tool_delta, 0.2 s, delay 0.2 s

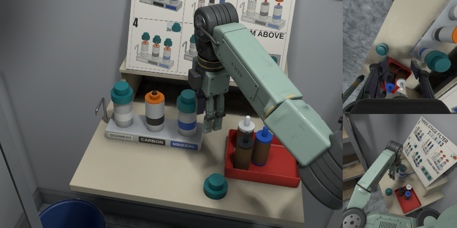R 91 615 717, -1 100 0, -38 0 93, 55. Base. Camera 791, 1 65 76, 100 -1 0

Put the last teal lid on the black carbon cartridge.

R502430558501499412500 B500500500
